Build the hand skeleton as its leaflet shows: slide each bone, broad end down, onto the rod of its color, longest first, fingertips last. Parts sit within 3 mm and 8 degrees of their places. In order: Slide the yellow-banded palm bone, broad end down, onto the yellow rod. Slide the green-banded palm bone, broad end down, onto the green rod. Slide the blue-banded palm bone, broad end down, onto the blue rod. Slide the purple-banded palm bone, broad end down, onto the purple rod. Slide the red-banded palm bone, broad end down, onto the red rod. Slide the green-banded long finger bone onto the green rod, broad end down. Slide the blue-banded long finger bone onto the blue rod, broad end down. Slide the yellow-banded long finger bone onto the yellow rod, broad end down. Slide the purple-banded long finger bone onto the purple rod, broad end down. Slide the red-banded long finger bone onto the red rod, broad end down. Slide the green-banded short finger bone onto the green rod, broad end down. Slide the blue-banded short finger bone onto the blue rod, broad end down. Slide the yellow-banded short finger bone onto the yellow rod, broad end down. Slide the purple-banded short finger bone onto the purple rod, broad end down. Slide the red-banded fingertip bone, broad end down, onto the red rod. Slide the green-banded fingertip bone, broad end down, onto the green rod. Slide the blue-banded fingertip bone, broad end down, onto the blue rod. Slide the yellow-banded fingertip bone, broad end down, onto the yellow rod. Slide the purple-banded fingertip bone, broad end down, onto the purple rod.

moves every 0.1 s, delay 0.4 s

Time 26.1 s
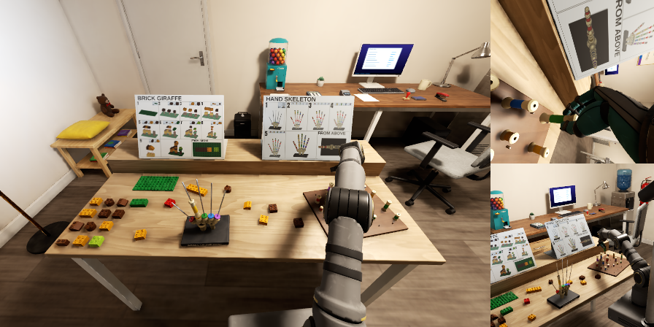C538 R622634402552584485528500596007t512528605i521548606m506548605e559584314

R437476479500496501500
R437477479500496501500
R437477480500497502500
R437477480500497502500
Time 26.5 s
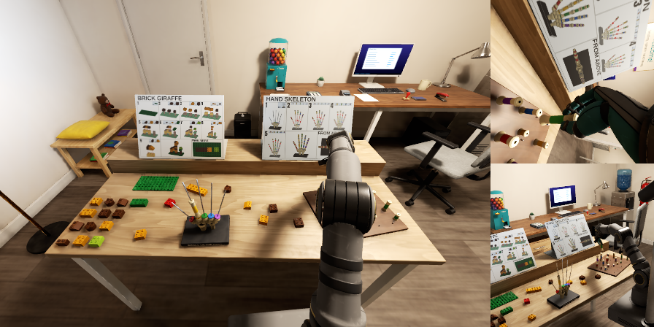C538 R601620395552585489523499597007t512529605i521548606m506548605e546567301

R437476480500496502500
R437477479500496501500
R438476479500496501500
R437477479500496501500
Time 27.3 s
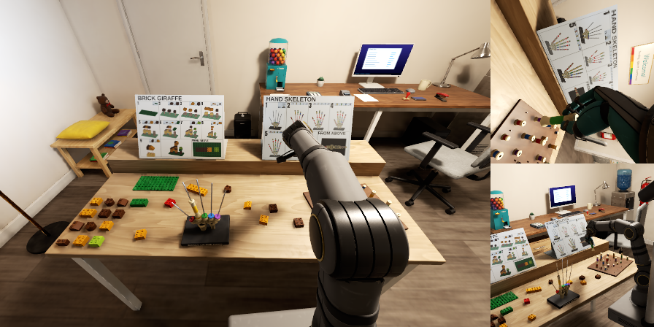C538 R561605381551586495514498599007t512529605i521548606m506548605e538555281

R438476480500496501500
R438477480500496501500
R438477480500496501500
R438478480500496501500
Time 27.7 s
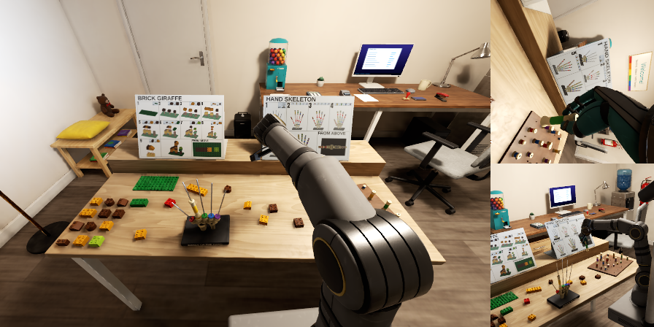C538 R537596373549587498508497600006t512529604i521548606m506548605e537553273

R437479480501496501500
R437479480501497501500
R437481480500497501500
R438482480500497501500
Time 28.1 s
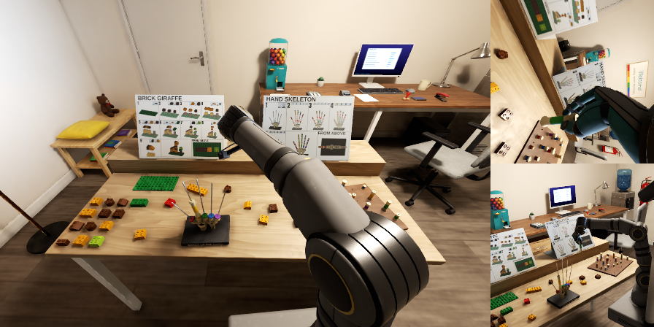C538 R515588366549587501503497600006t512529604i521548606m506548605e534553272

R438486480500496501500
R439489480
R445495482500497501500
R454499485
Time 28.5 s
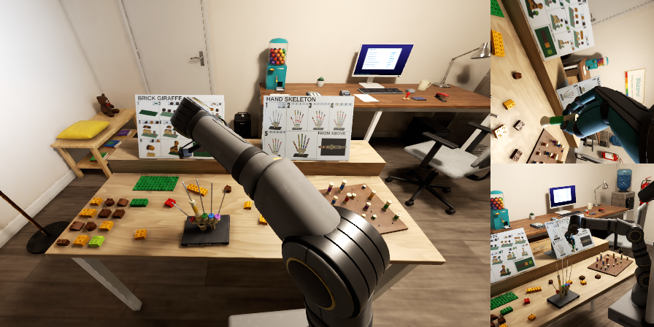C538 R493581359548588504500496600006t512529604i521548606m506548605e527556276

R468503490
R481504494501499500500
R491503498
hold
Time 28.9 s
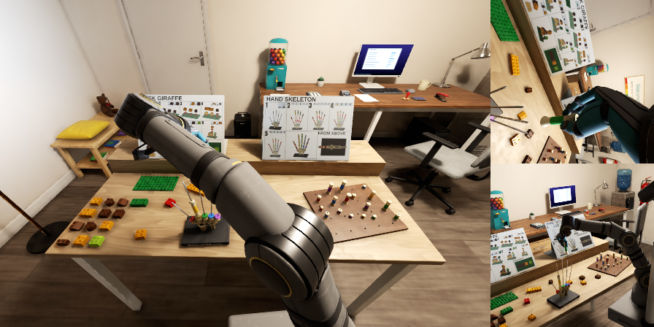C538 R475579353547588505496496600006t512529604i521548606m506548605e519559279

R500500500
hold
hold
hold
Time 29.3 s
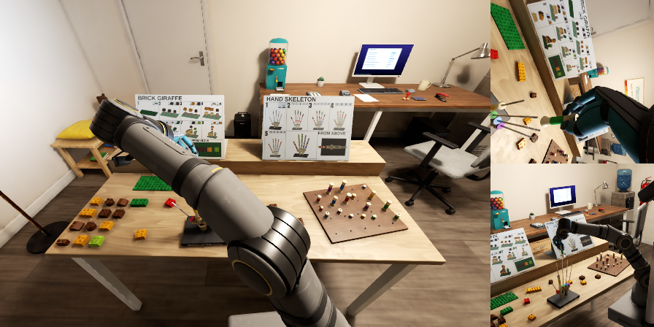C538 R464579354547588506496495600006t512529604i521548606m506548605e508562283

hold
hold
hold
R502500501
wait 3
R502500500500500505500
R503502500500499509500
R503502500500499513500
R503503500500499512500
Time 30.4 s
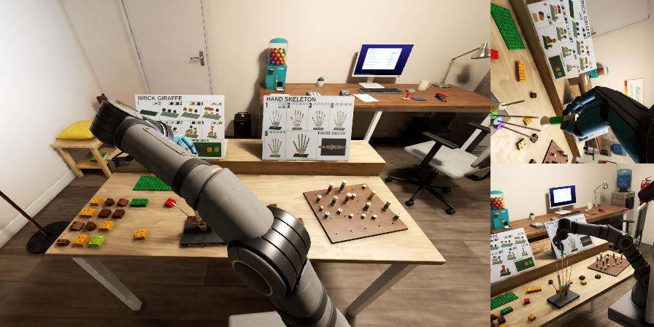C538 R468580351547588507495495600006t512529604i521548606m506548605e513562280

R502503501500500509500
R501503501
R501504501
R501506501
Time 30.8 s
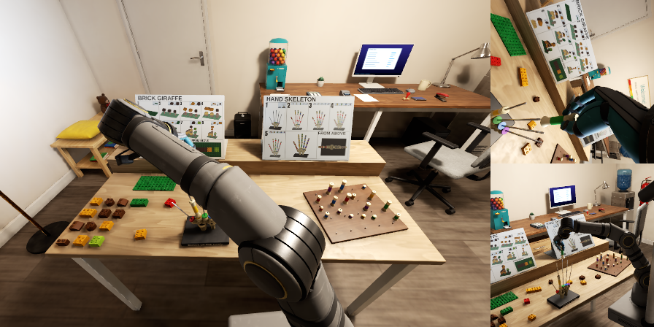C538 R469581351538592507495495600006t512529604i521548606m506548605e516560279

R501510500
R501513500
R501516500
R501517501500500499500
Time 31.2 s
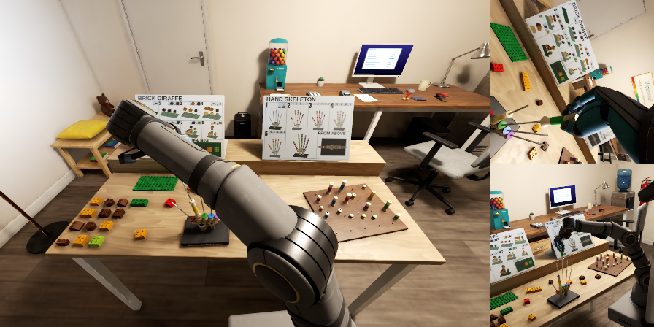C538 R468583351532594507495494600006t512529604i521548606m506548605e519558277

R500519501500500494500
R499519501500501487500
R498520501501501481500e477511505
R498520500501501479500
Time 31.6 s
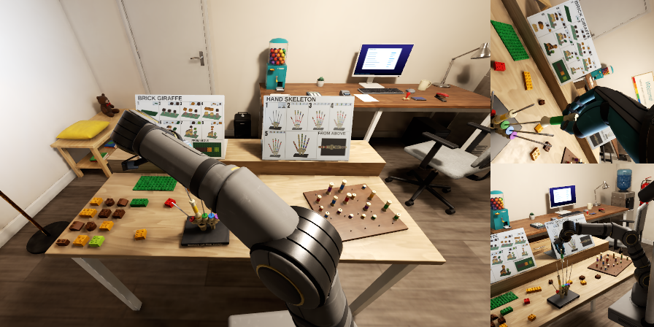C538 R468587351532594507495494600006t512529604i521548606m506548605e520558277

R498520500501501478500
R498520500501501478500
R498521501501502478500
R499521501501502478500t502506499i499495498m499496498
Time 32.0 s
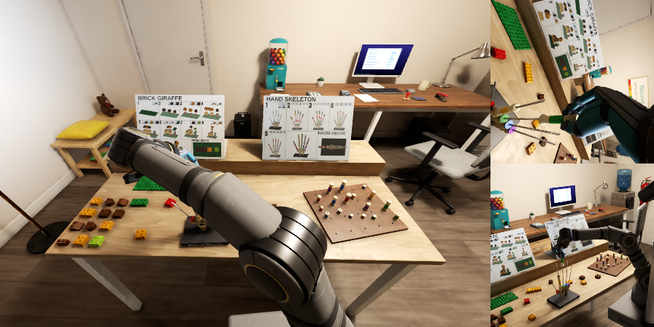C538 R468594351546588507495494600007t512529605i521548606m506548605e517560278

R499521501501502478500
R499521501501501478500
R500522501501501480500
R500524501500501483500
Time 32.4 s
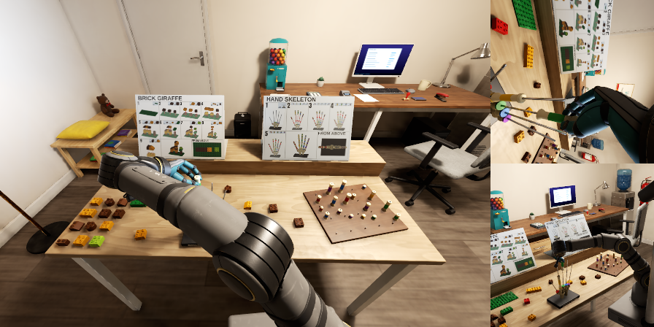C538 R463598354568573506497494600007t512528605i521548606m506549606e502563283

R501531500
R501538500500500495500t500508498i498496499m500498499
R501541500
R501539501
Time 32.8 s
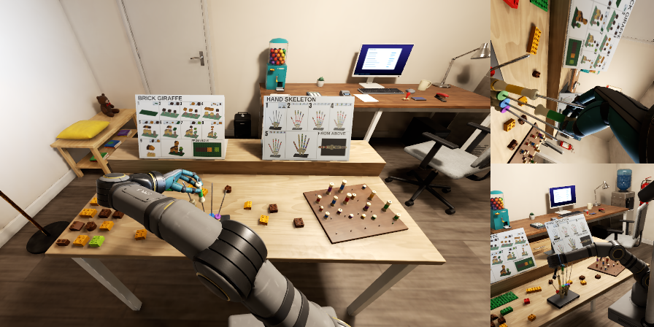C538 R463605355584554506497494600008t513527605i521547606m505548605e494570285

R501530501
R502520501
hold
R501503500
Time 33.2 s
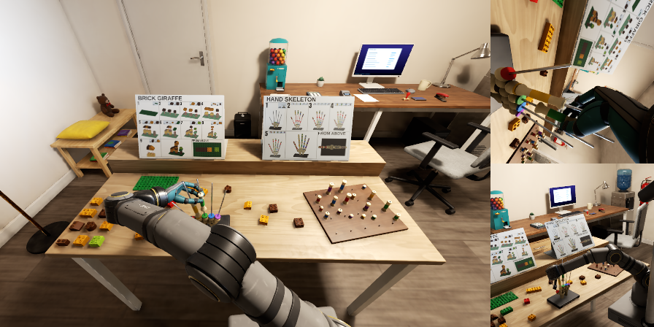C538 R463617355588548506497494600008t512527605i520548606m505549605e490574286

hold
hold
Rt501504499i500498499m500498499
Rt501500500i500499500m500499500
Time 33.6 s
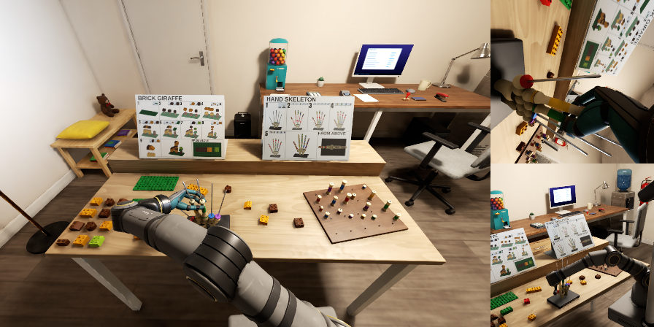C538 R463624355587548506497494600008t512527605i520548606m505549605e488577287

Rt500499500i500501500m500501500
Rt500498500i500502500m500502500
Rt500498500i500503500m500503500
Rt500497500i500503500m500503500
Rt500495500i499508500m500506500
Rt501497499i500506499
Rt501499499i500504499
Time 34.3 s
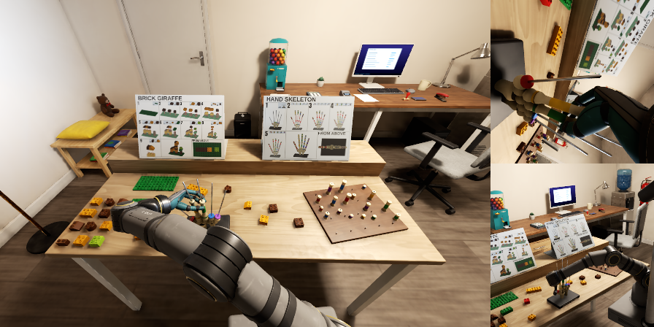C538 R463624355587548506497494600012t512525605i520550606m505550606e488577287

hold
hold
hold
R501494500t500498500i500502500m500502499
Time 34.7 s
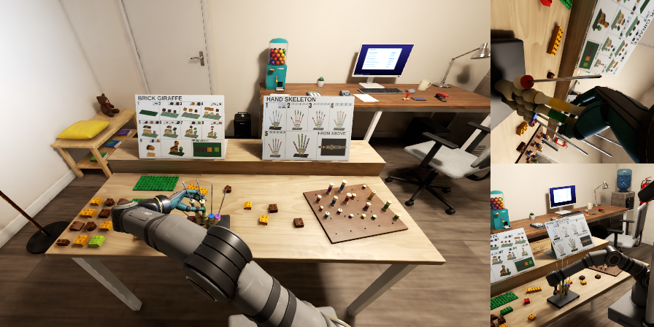C538 R463624355587548506497494600022t512522605i520556606m505556606e488577287

R501485500
R501468500m500502500
R501450500
R501437500
R501430500
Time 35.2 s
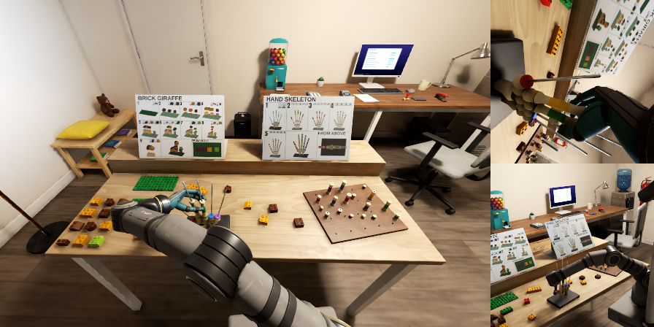C538 R463623355587548506497494600023t513522604i520557605m505557605e488577287

R510436503500501502500
R525448507501502505500
R543468513502503509500
R557489517503503513500
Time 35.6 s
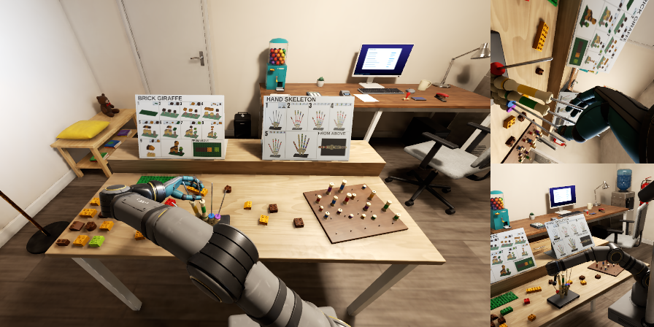C538 R463607355587549506497494600025t513520604i520559605m505559605e491573286

R564506520503503516500
R567516520503504518500
R568519520504504519500
R568520519504504520500
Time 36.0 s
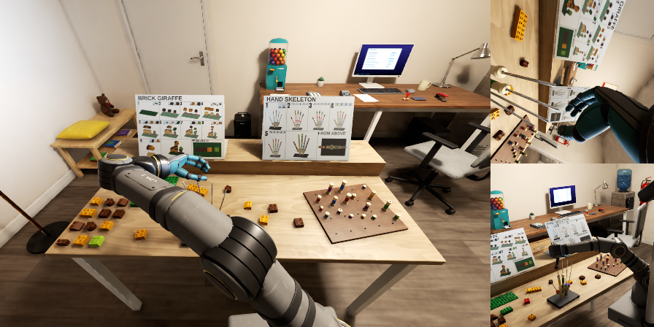C538 R474590358583556504500492600025t513520604i520559605m505559605e501564284

R568519520504504520500
R568519520504504521500
R568520520504505522500
R568520519504505522500
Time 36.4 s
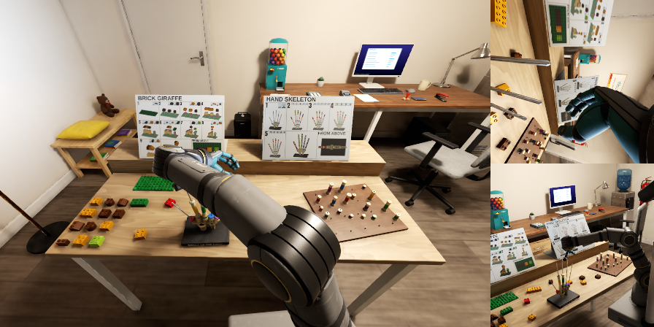C538 R496597365571570503507489599025t513520604i520559605m505559605e515557282

R568520519504505522500
R568520520505505522500
R569521520505505523500
R568521520504505523500
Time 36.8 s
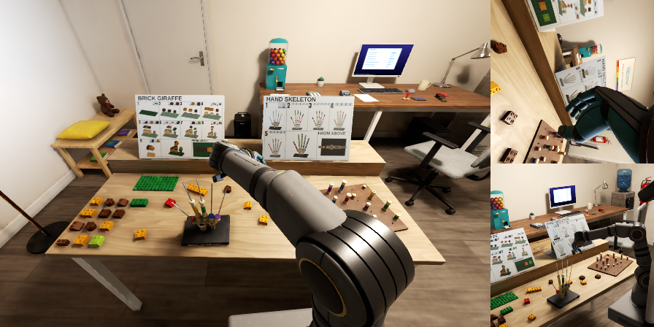C538 R522605372549587504516486598026t513520604i520559605m505559605e530551275

R568521519504505523500
R568520520505505522500
R569521520505505521500
R570521520505505521500
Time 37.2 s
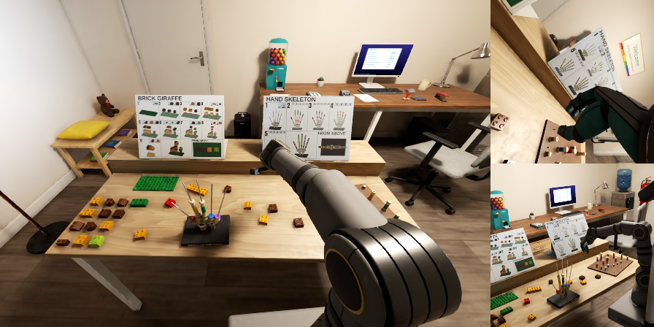C538 R544613379525597506526487596026t513520604i520559605m505559605e536551274

R570521520505505521500
R569522520506504521500
R568522520505504520500
R566523520505503520500
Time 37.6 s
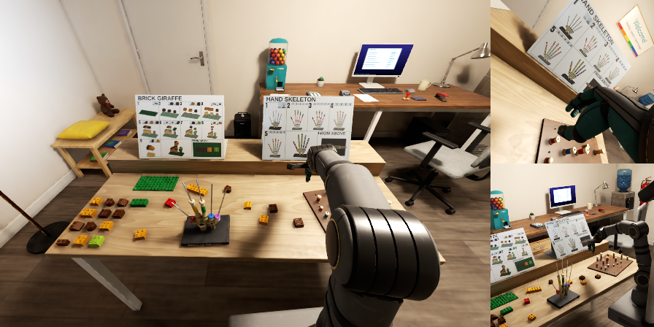C538 R566620385500599511535490593026t513520604i520559605m505559605e538553283

R565523520505503519500
R564525520505503518500
R558525519504503516500
R549524518503502514500
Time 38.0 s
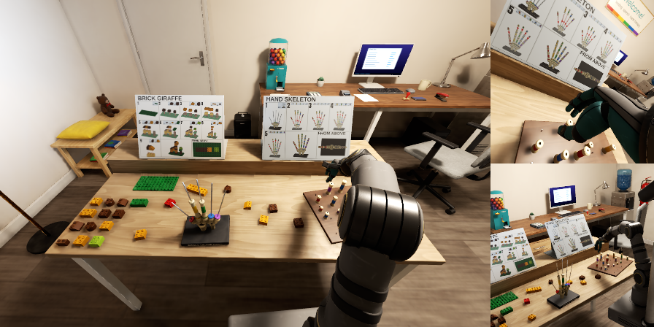C538 R587627390480597516542493591026t513520604i520559605m505559605e547558293

R535521515502502511500
R521518511502501507500
R509513506
R502507503501500502500
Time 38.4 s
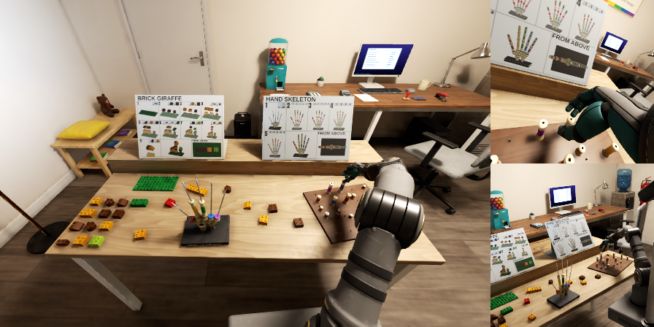C538 R610636397460589523547498588026t513520604i520559605m505559605e568576306

hold
hold
hold
hold
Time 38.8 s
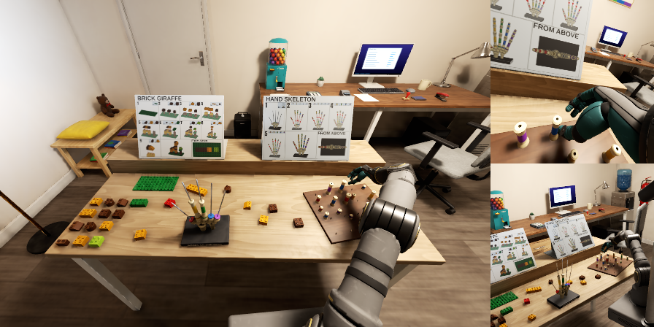C538 R615640400455586524548500588026t513520604i520559605m505559605e573585309

R500499500
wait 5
R499500500
hold
hold
hold
R495507502
R492514504
R489520505
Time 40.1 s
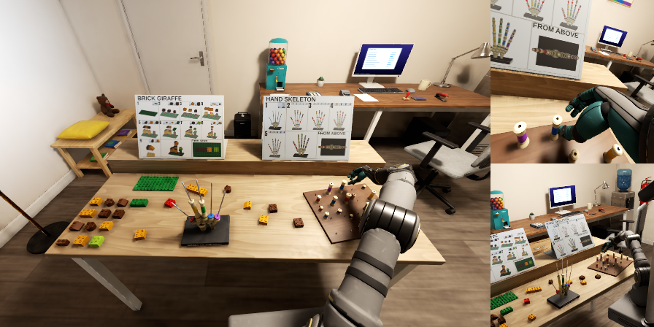C538 R615641400454586525548500588026t513520604i520559605m505559605e574585309

R490519504
R493513503
R496506502
hold
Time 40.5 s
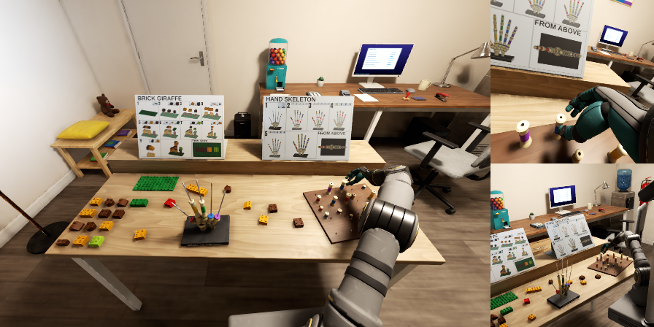C538 R614643401454585524548500588026t513520604i520559605m505559605e573585309

Rt500503500i500497500m500497500
Rt500505500i500495500m500495500
Rt500505500m500495500
Rt500504500i500495500m500495500
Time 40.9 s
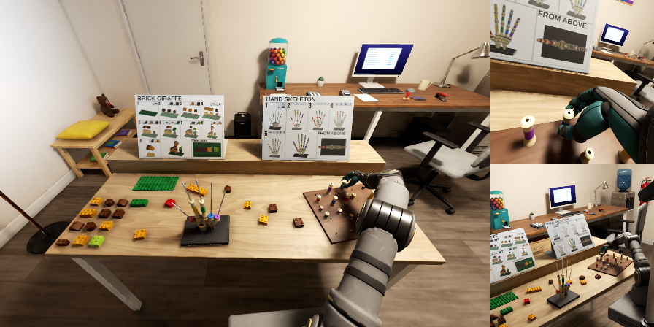C538 R611648402454585525548500588025t513520604i520559605m505559605e573586310

Rt500504500i500495500m500495500
Rt500504500i500495500m500495500
Rt500504500i500495500m500495500
Rt500502500i500495500m500494500
Ri500499499m500499499
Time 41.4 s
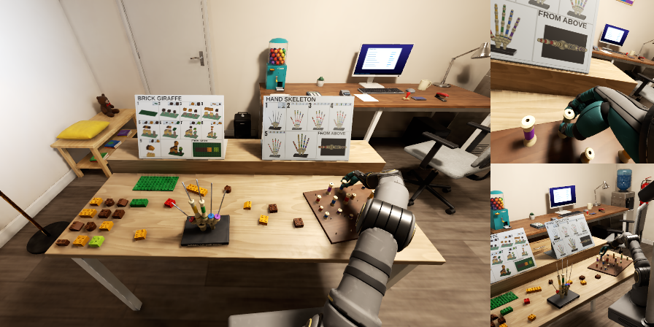C538 R611648402454586525548500588016t513525604i520554605m505554605e573586310

Rt500506498i499498499m500498498
Rm500499498
Rt500508498i499497499m500497499
Rt500506498i499496499
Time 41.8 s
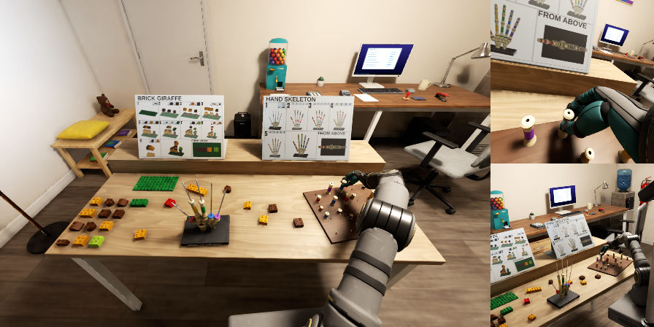C538 R611648402454586525548500588008t513527605i521548606m505548606e573586310

hold
hold
R500493500
R499485499
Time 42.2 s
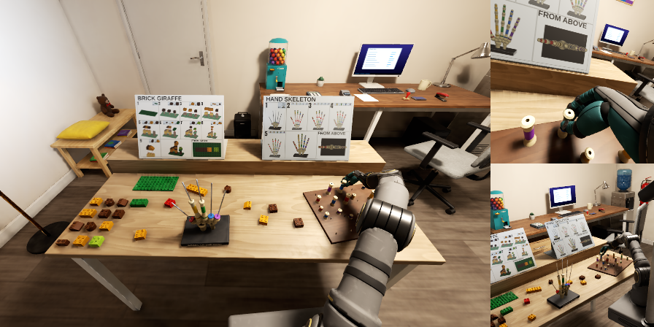C538 R611648402454586525548500588008t513529604i520549605m505549605e573586310

R496472498500499500500
R490464497500497500500
R479457493501495500500
R466455488501494500500
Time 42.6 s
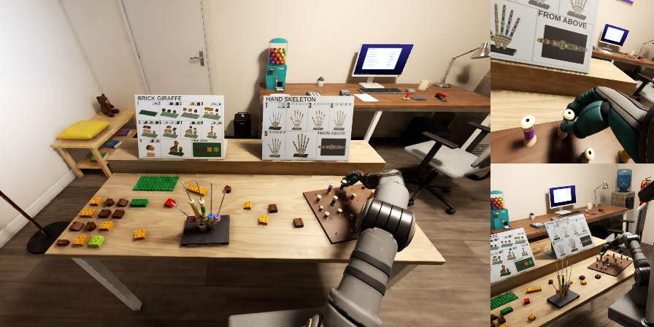C538 R612647402454586525548500588007t513528604i520549605m505548605e573585310

R454458483501493500500
R446463481500492500500
R442470480500491500500
R441474479500491501500
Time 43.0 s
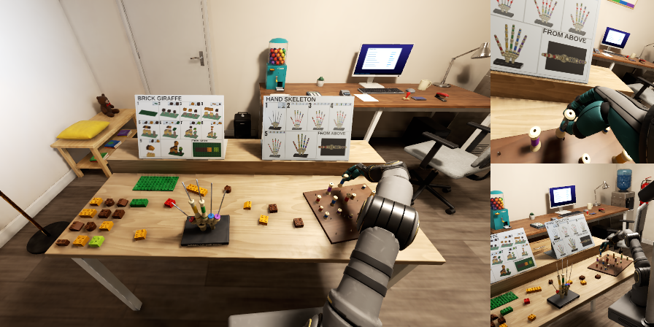C538 R609637401454586524545500589007t513528604i520548605m505548605e570580308

R440477479501490501500
R439478479501490501500
R439479479500490500500
R439479479500490500500
